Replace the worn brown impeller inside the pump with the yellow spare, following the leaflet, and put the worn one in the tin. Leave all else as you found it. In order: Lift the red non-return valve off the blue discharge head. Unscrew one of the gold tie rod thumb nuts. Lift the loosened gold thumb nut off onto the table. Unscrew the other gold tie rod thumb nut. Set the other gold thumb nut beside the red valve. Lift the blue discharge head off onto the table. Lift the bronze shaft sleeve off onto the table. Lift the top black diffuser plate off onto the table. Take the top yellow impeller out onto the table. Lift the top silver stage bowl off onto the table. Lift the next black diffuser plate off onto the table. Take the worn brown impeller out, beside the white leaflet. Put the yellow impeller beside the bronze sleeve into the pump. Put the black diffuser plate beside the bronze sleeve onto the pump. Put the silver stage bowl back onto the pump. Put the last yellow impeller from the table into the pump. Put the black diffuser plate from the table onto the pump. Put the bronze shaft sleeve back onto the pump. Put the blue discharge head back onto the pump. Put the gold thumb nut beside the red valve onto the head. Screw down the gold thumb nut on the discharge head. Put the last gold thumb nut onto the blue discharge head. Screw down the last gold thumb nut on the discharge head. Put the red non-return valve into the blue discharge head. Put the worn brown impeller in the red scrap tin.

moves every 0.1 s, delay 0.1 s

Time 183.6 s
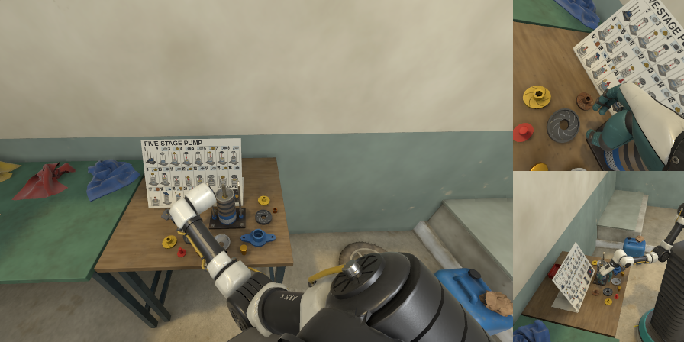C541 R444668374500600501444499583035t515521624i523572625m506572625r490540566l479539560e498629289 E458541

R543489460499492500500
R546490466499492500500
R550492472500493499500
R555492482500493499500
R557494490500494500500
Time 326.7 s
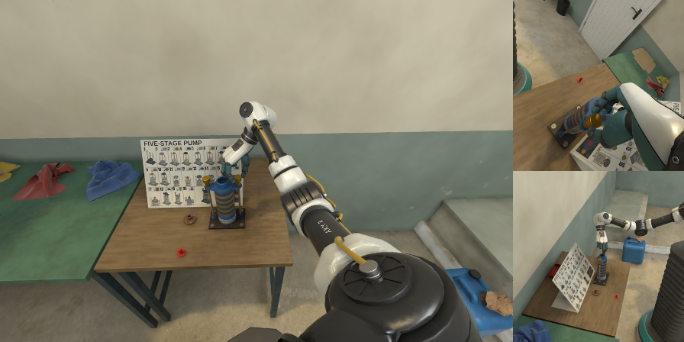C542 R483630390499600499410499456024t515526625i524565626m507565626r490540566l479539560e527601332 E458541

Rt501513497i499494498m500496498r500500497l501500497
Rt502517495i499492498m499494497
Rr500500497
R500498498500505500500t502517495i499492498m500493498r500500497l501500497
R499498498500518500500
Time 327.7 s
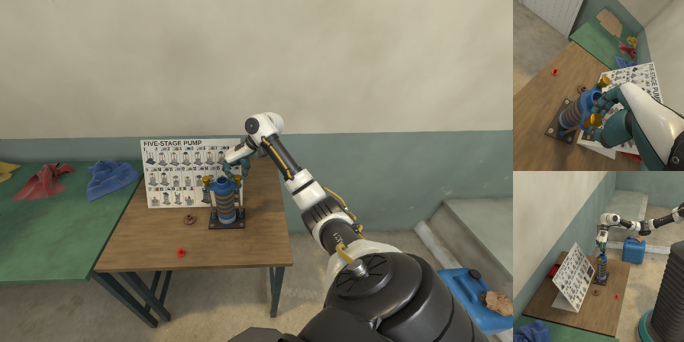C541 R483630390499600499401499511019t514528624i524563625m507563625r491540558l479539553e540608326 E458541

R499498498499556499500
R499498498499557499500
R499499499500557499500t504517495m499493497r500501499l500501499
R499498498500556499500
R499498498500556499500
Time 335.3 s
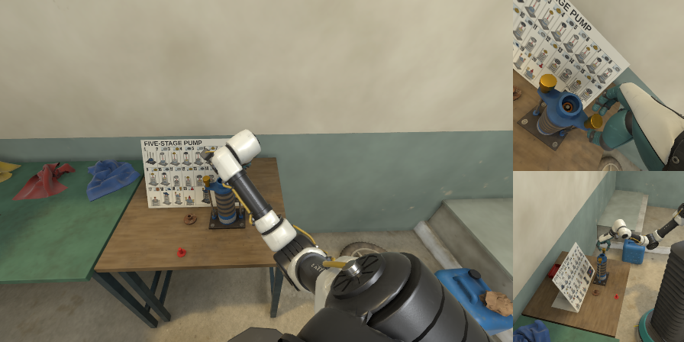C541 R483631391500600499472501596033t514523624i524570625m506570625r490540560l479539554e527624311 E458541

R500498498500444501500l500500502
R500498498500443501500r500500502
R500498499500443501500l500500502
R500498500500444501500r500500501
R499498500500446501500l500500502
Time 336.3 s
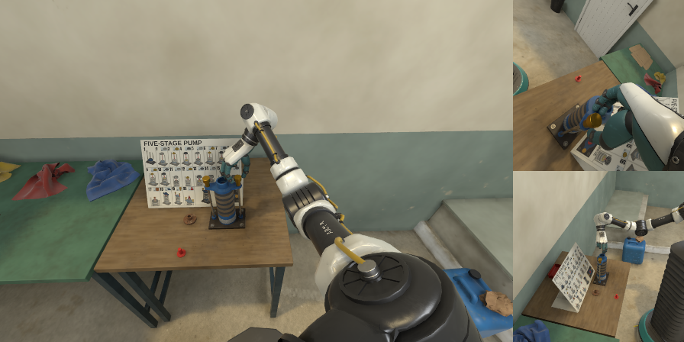C542 R483631390499600499409498458032t514523624i524570625m506570625r490540566l478539560e529601331 E458541

hold
hold
hold
Rt501505500i500495500m500496500
R499498498
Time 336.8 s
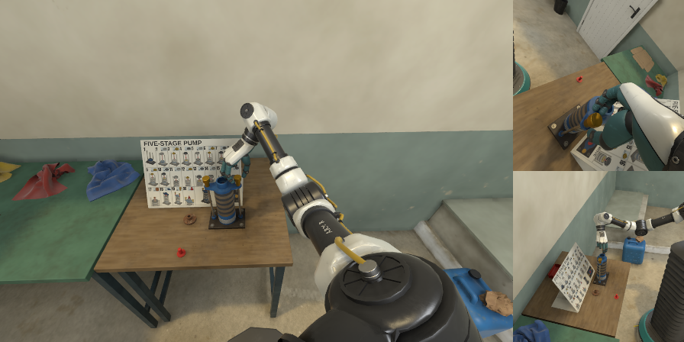C541 R483631390499600499410498457032t514524624i524570625m506570625r490540566l478539560e528601332 E458541

Ri500495500
Rt500499500i500495500m500496500
Rm500496501
Ri500499500m500496501
Rt501505499i499498499m500500499
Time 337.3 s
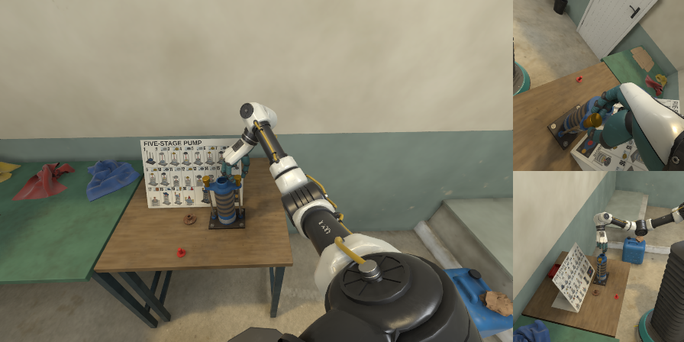C541 R482631390499600499410498457024t515525624i524564626m506564625r490540566l478539560e528601332 E458541

Rt501509498i499496498m500500498r500500497l501500497
R501498498500506500500t501511498m500499498
R500498498500519500500i499495499r500500497
R500498498500530500500t501510498i499494499m500497499r500500497l501501497
R500498498500536500500t502511497r500500497
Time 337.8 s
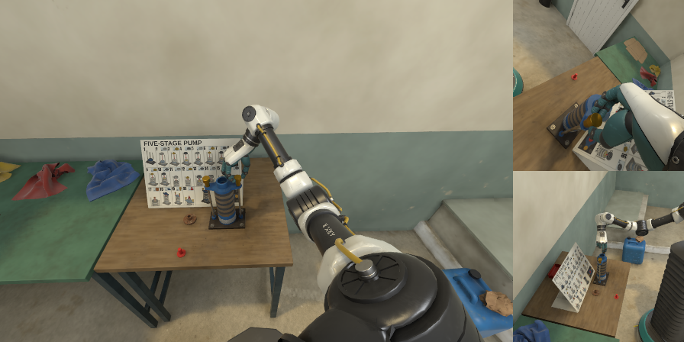C542 R483631390499600499404499473021t514528624i524563625m506564624r490540563l479539557e532603330 E458541

R499498498500540500500t502512497i499492498m500496499r500500497
R499498498500547499500t503512497m500495499r500500497l500500498
R499498498500553499500t503513497l500500498
R499498498500556500500t504515496i498491497m500494498r500501498l500500498
R499498498500557500500t504517495l500501498
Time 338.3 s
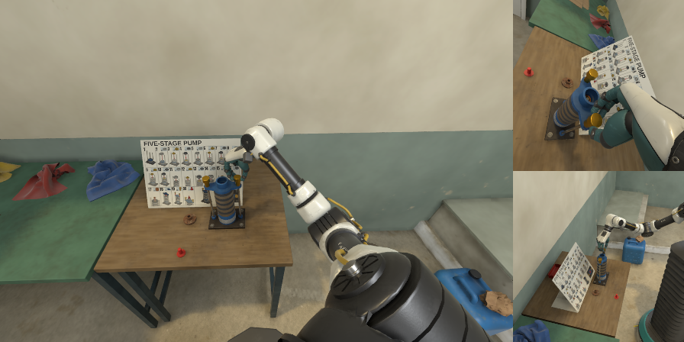C541 R483631390500600499413500549020t513528624i524563625m506563624r491540558l479540553e544613321 E458541

R499498499499556500500r499501499
R499498499499555499500m499494497r499501499
R499498499499556499500l500501499
R499498498499558499500
R499498498499559499500t505517495r500501499
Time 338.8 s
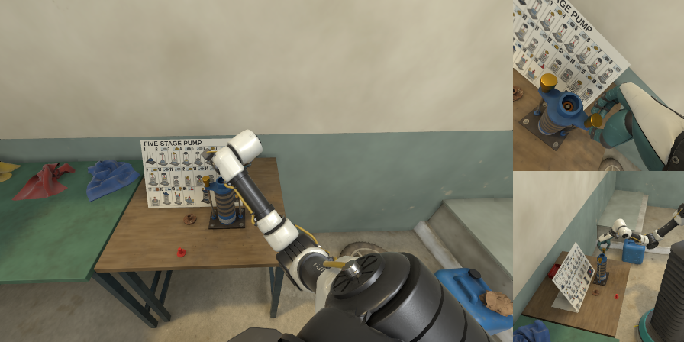C541 R483631391498600499491501600019t513528624i524562625m506563624r490541557l478541551e525625310 E458541

R499498498499559498500
R499498498499554498500
R498498498499545498500
R498497499499529499500
hold
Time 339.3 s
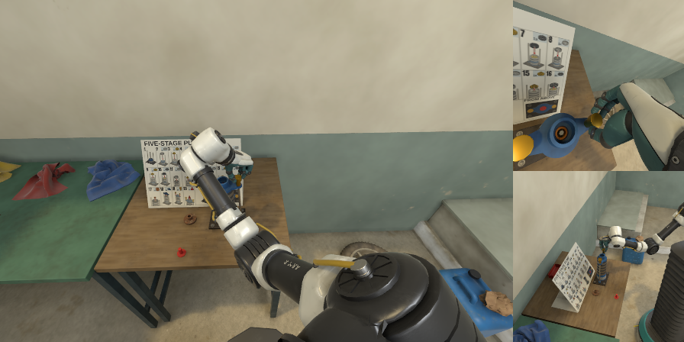C541 R483631391499600500574501568019t514528624i524562625m505563624r490542556l478542551e500618310 E458541

R499497498
hold
hold
R498498499499495500500t503510498i499494499m500497499
R498498499500488500500t500502500i500499500m500499500
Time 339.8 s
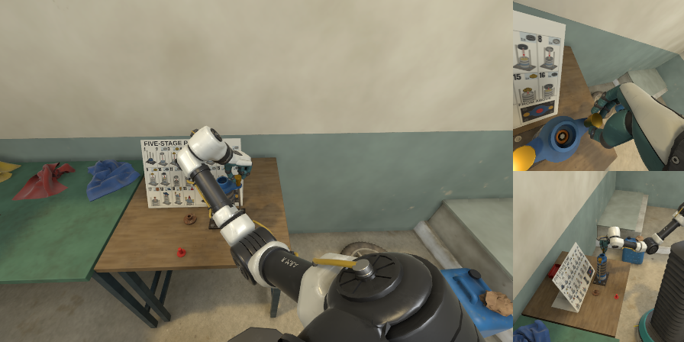C541 R483631390499600499574501567020t514528624i524563625m505563624r490542556l478542551e499618310 E458541

R499498498500473500500t500498500i500502500m500502500
R499498498500459500500t500496500i500504500m500504500
R500498499500448500500t500496500i500504500m500504500
R500498499500443500500t500497500
R500498498501441501500i500503500r500499502l500499501
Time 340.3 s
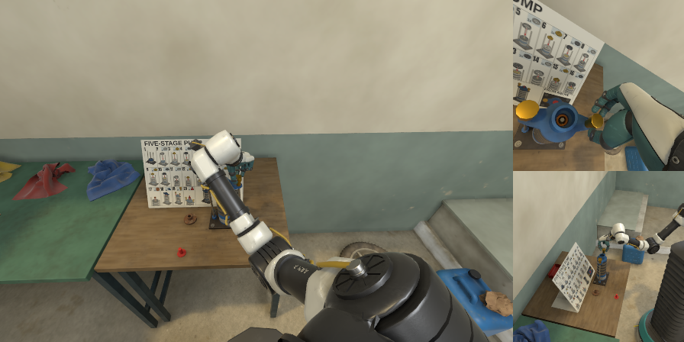C541 R483631391499600499523501597028t514524624i524567626m505567624r490542556l478542551e509623308 E458541

R500498498501442501500t501499500i500503500m501502501r500498506l500498505
R500498498500443501500l500498504
R500498498500445501500t501500500l500500504
R500499498500444501500m500501500r500500502l501499504
R500499498500443501500m500501500r500500502l501499504
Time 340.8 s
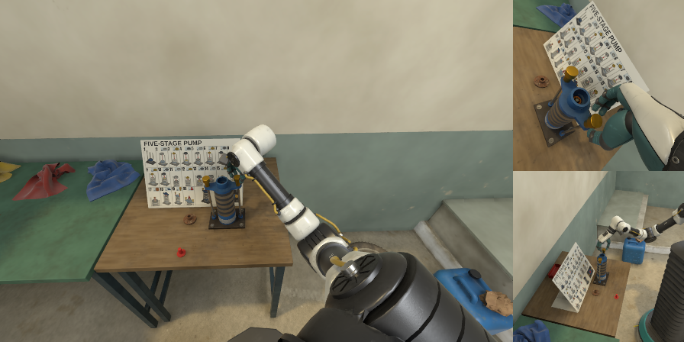C541 R482631390500600500424500566032t515523624i524570626m506570625r490540562l478540556e542617317 E458541

R500498499500444501500r500500502
R500497500500445501500r500500502
R499498500500446501500r500500502l500500501
R499498499500447501500
R499498498500457501500
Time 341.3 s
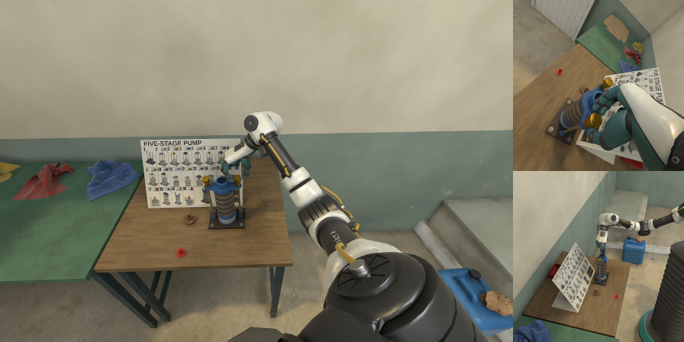C541 R482631390499600499401499486032t515523624i524570626m506570625r490540565l479539559e538607327 E458541

R500497498500476500500
hold
hold
hold
hold
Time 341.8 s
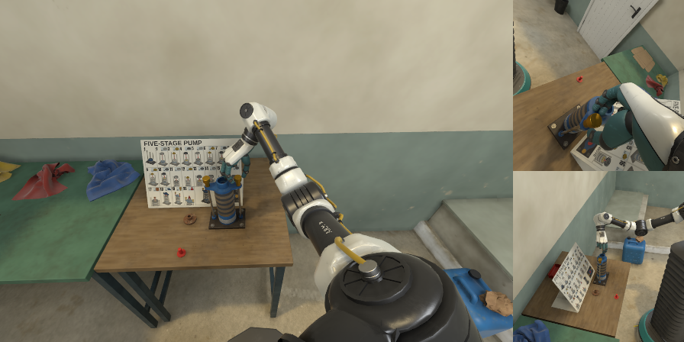C541 R483631390499600499410499457032t515523624i524570626m506570625r490540566l479539560e528601332 E458541

hold
Rt500504500i500494500m500495500
hold
R500498498t500504500i500494500m500495500
Rt500499500i500498500
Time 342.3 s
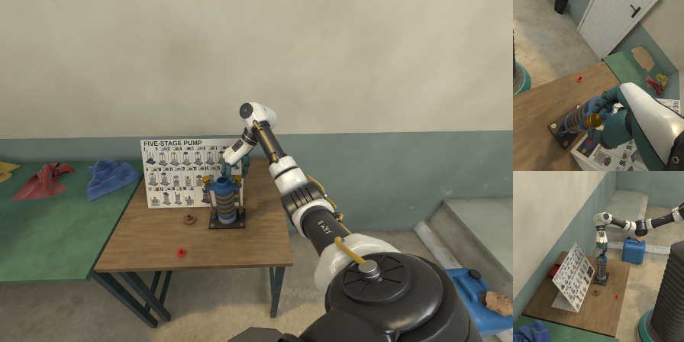C542 R483631390499600499410499457025t515526624i524565626m506566625r490540566l479539560e528601331 E458541

Rt501504499i499497499m500499499
Rt501511497i499494498m500496498r500501498l501501498
Rr500500497
Rr500500497l501500497
R500498498500506501500t501510498i499494498m500497499r500500497l500500497
R499498498500519500500r500500497
R500498498500531500500t501511498r500500497l500500498
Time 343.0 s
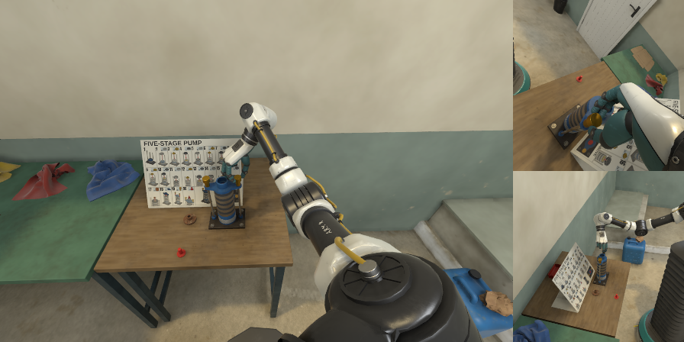C542 R483631390499600499409499460020t515528624i524563625m506563624r490540562l479539556e529602331 E458541

R500498498500536500500r500500497l501501498
R500498498500540500500
R499498498500547500500t503510498m500496499r500501497l500501498
R499498498500552500500l500500498
R499498498499556500500t504513496i499493498m500495498l500500498
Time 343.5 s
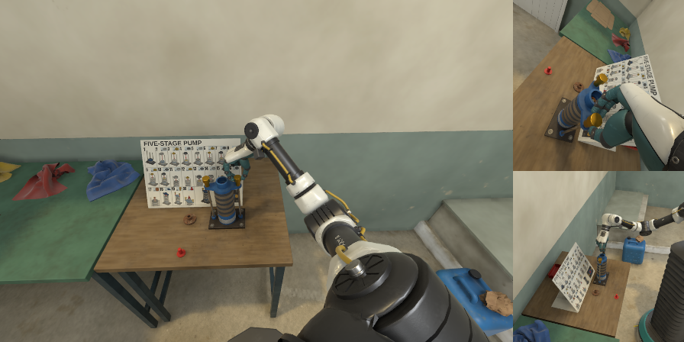C541 R483631390500600499403500522020t513528624i524563625m506563624r490541558l479541553e543611323 E458541

R498498498499556500500t504515496i499492498m500494498r499501499l500501499
R498498498500556500500i499491498
R498498498500556499500t504515496r500502499l500501499
R498498498499556499500
R498498499499557499500
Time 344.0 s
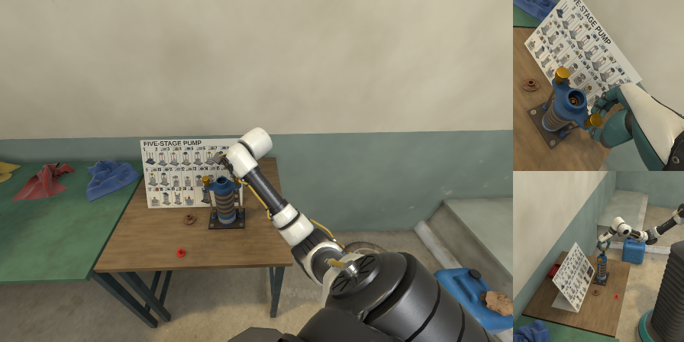C541 R483631390498600500463500593019t513529624i524563625m507563624r490542556l478542551e531623311 E458541

R498498499499559499500
R498498498499560499500t505516495
R498498498499554498500
R498498499499545498500
R498498499499528499500
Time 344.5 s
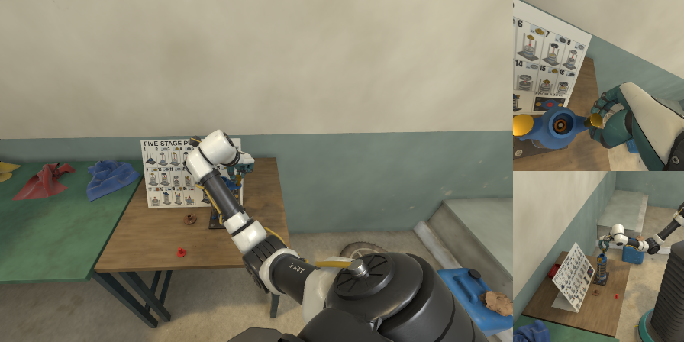C541 R483631391499600500562501578019t513529624i524563626m507563625r490543556l478542551e501619309 E458541

R498498499499512500500
R498498499499503500500t506516495i498492497m499494497
hold
hold
R499498499500500500500
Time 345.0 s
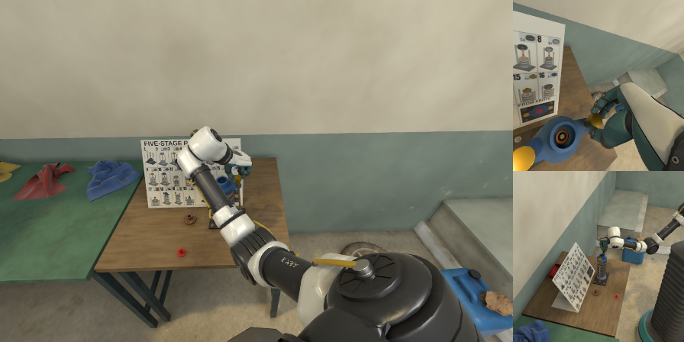C541 R483631391499600500575501566019t514528624i524563625m506563624r490543556l478542551e499617311 E458541

hold
hold
R499498499
R499498499499499500500t505511497i499494498m500496498
R498498499499494500500t501503500i500498500m500499500
R498498499499486500500t500499500i500501500m500501500
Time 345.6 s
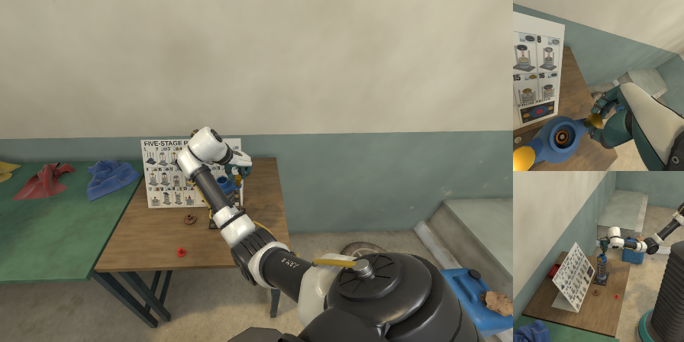C541 R483631391499600501575501566019t514528624i524563625m506562624r490543556l478542551e499618310 E458541

R498498499499471500500t500497500i500503500m500504500
R498498499499458500500t500496500i500505500m500505500
R499498498500448500500i500504500
R500498497501443500500i500504500r500499501l500499501
R501498498501441500500t501499500m500502501r500499502
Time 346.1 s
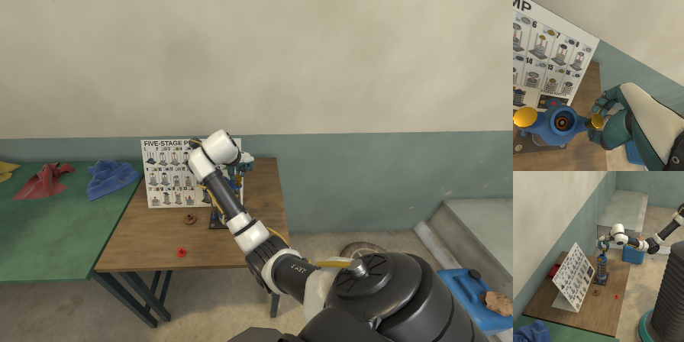C541 R483631391499600499531501595029t514524624i524568625m506567624r490543556l478542551e510623308 E458541

R500498498500441500500t501500500i500502500r500498506l500499504
R500498498500443501500m501502501r500499504l500499503
R499499498500445501500l501499506
R500499498500444501500r500498503
R500498499500443501500r500498504l501499504
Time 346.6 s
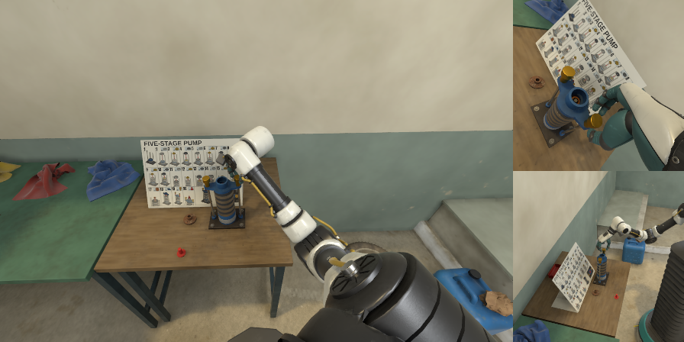C541 R482631390500600500437500578032t514523624i524570625m506570625r490541561l478540555e538620315 E458541

R500498499500444501500l500500502
R500498500499445501500
R500498500499446501500r500501501l500500501
R499498499500447501500
R499498498501460501500r500501501
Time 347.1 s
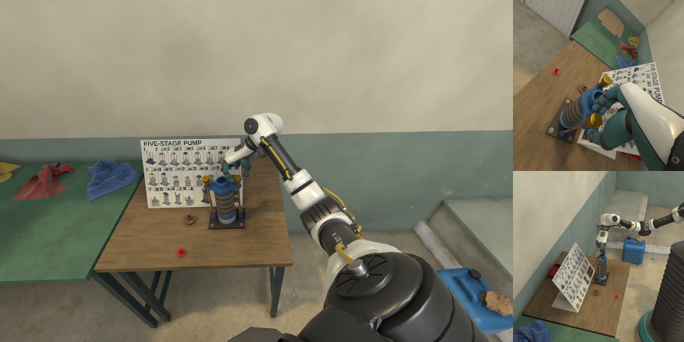C541 R483631390500600499401499484032t514523624i524570625m507570625r491539565l479539559e533605329 E458541

R499497498500479501500
R501497498500493500500
hold
hold
hold
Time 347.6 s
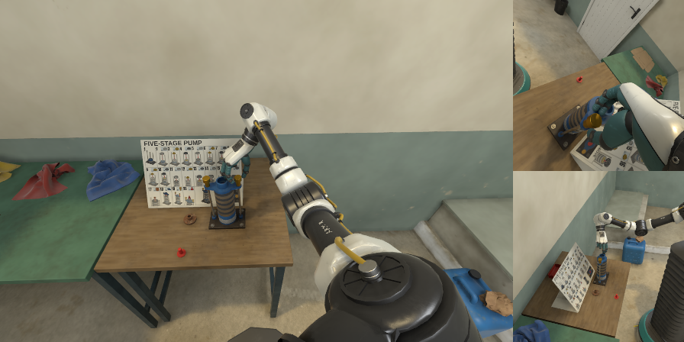C541 R483631390499600499410498457032t514523624i524570625m507570625r491540566l479539560e528601332 E458541

hold
Rt501504500i500495500m500495500
hold
Rt500504500i500495500m500495500
Rt500499500i500499500m500499500
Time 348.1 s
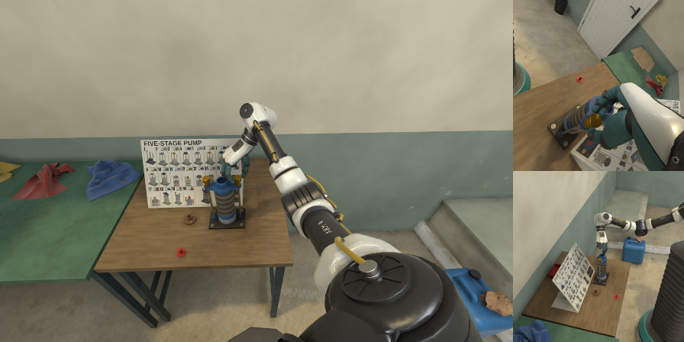C542 R483631390499600499410498457026t515526624i524567625m507566625r491540566l479539560e528601332 E458541

Rt500504499i499498499m500498499l500500499
Rt501510498i499496499m500496498r500500497l500500497
Rt502518496i499492498m499492497l501500497
Ri499492498
R499498498500508500500i499492498r500500497l501501498
R499498498500521500500t502516495m500493498l501500498
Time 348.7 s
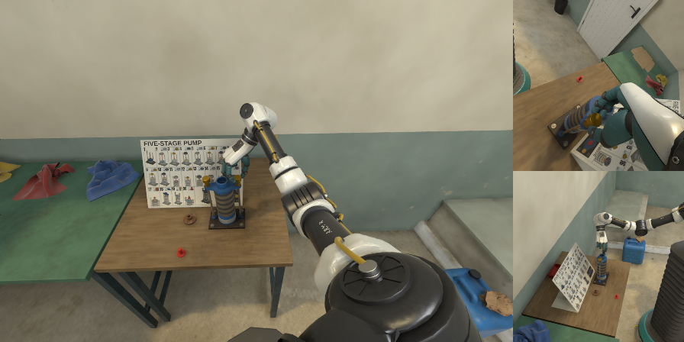C542 R483631390499600499410499457020t515529624i524564625m506563624r491540563l479539557e528601331 E458541

R500499498500531500500i499492498m500494498r499500497l500500498
R500499498500536500500r499500497l500500498
R499499498500541500500
R499499498500548500500r500501497l500501498
R499498498499553500500
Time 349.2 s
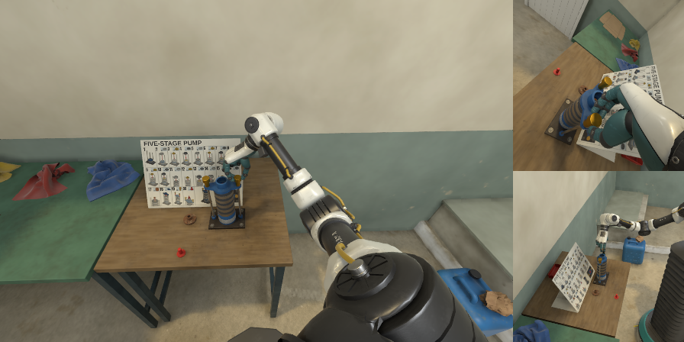C541 R482631390499600499401499515019t514528624i524563625m506562625r490540559l479540554e543611323 E458541

R499498498499556500500
R498499498500557499500r500501499l500501499
R498498498500557499500
R498498498499556499500
R499498499499556499500r500502499l500501499
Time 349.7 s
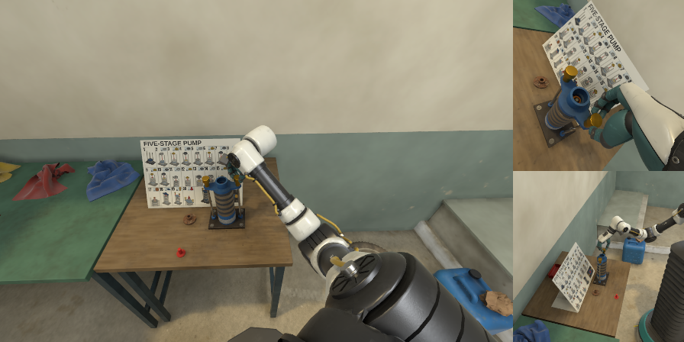C541 R482631390498600499448500585019t513528624i524563625m506562625r490541557l478541552e536622313 E458541

R499498499499557499500
R498498498499559498500
R498498498499559498500
R498498498499553498500
R498498498499544499500t505516496
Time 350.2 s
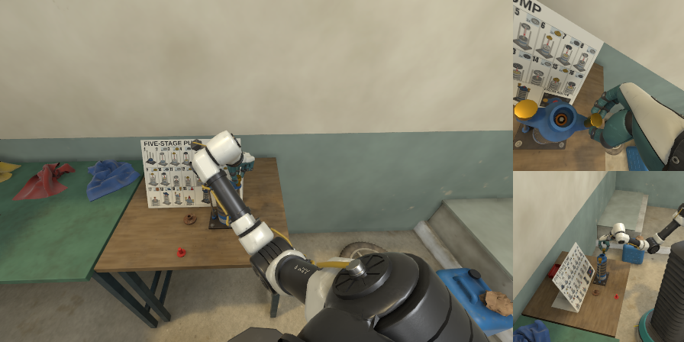C541 R483631391498600499542502591019t513529624i524563625m506563625r490543556l478542551e507623308 E458541

R498498499499527499500
R498498499499511499500
hold
hold
R500498499500500500500
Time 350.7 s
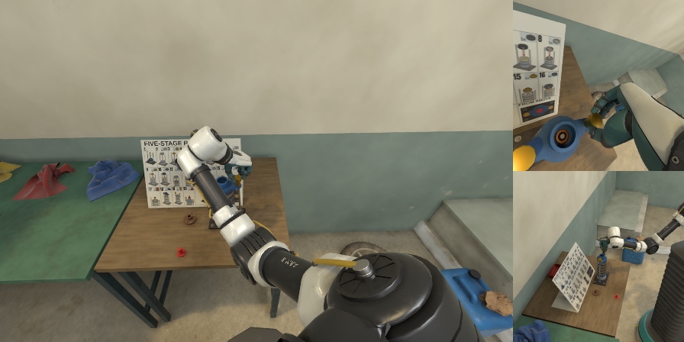C541 R483631391499600500575501566019t513529624i524563625m506563625r490543556l478542551e499617311 E458541

Rt506516495i498492497
hold
hold
R498498499499495500500t503511497i499495498m500496498
R498498499499488500500t500503500i500499500m500499500
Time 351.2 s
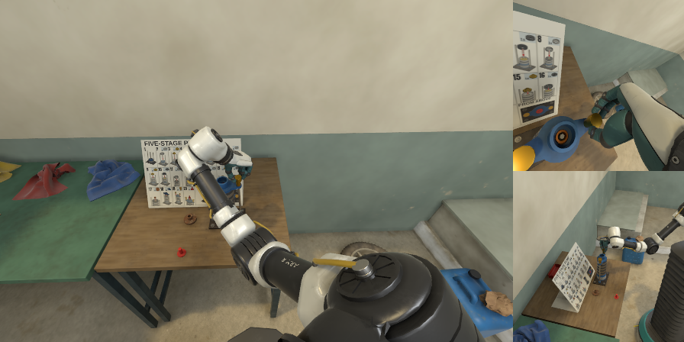C541 R483631391499600500575501566019t514528624i523563625m506562625r490543556l478542551e499618311 E458541

R498498499499473500500t499498500i500501500m500502500
R498498499500459500500t499496500i500503500m500504500
R498499498500447500500t500495500i500505500m500506500r500499501l500499501
R499498498501442500500t501496500i501505500m500506500r500498504l501498503
R501498498501442500500t501498500l501498506
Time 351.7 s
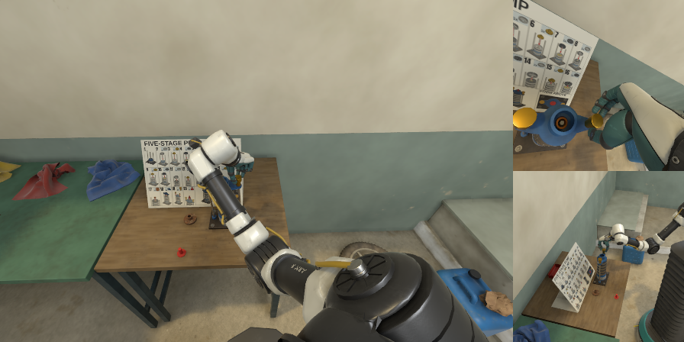C541 R483631391499600499532502595027t514524624i523567625m506566625r490543556l478542551e509623308 E458541

R501498498501442500500t501500500m501502500r500499507l500499503
R500498498500443501500r500499505l501498503
R499498498500444501500r500499504l501499503
R500498498500444501500l501499503
R500498499500443501500r500500502
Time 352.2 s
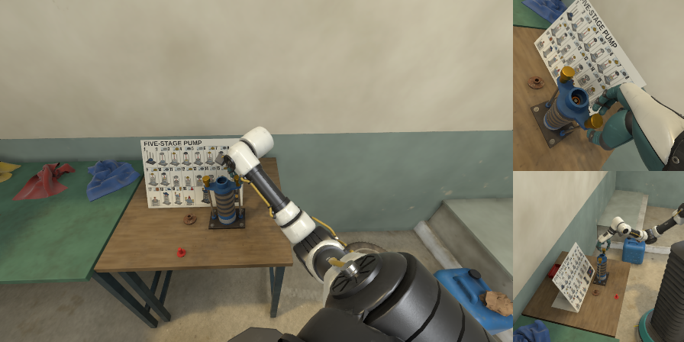C541 R482631390500600499431500572032t515523624i524570625m507571625r490540564l479539558e542618317 E458541

R500498500500444501500l500500501
R500498500500444501500l500500501
R500498499500446501500
R500497499500448501500
R499498499500458501500
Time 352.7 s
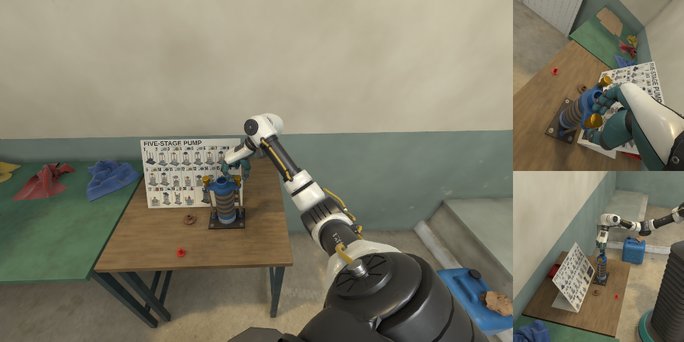C541 R482631390500600499400500495032t515523624i524570625m507571625r490540566l479539559e538608327 E458541

R499497498500476500500
hold
hold
hold
hold
